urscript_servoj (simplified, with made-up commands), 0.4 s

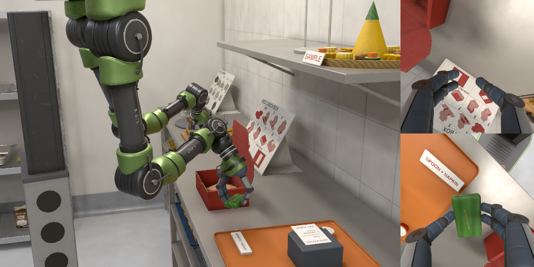R joints -30 0 105 -43 -97 -102, 456 -95 969, 4 -3 -100, -56 83 -5, 43, tips 0 -30 145, 12 31 146, -12 31 147. L joints 20 14 96 -24 -85 -83, 615 419 1031, 52 -11 -85, -27 92 -29, 30, tips 0 24 145, 12 -23 147, -12 -23 146. Torso joints 773. Base. Camera -153 -1305 1571, 36 89 -27, 92 -38 -3
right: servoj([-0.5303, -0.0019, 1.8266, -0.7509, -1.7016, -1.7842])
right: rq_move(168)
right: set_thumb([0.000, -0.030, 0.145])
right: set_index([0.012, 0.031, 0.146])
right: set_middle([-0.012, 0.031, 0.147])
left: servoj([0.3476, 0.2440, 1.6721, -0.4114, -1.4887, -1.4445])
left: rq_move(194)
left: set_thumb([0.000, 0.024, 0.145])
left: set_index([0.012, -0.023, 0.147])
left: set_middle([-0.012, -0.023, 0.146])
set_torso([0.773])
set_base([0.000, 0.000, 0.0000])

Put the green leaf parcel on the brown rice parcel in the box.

right: servoj([-0.7339, 0.0878, 1.7565, -0.7132, -1.5210, -2.0366])
right: rq_move(197)
right: set_thumb([0.000, -0.020, 0.142])
right: set_index([0.012, 0.023, 0.145])
right: set_middle([-0.012, 0.023, 0.145])
left: rq_move(195)
left: set_index([0.012, -0.022, 0.146])
set_base([0.000, 0.000, -0.0003])
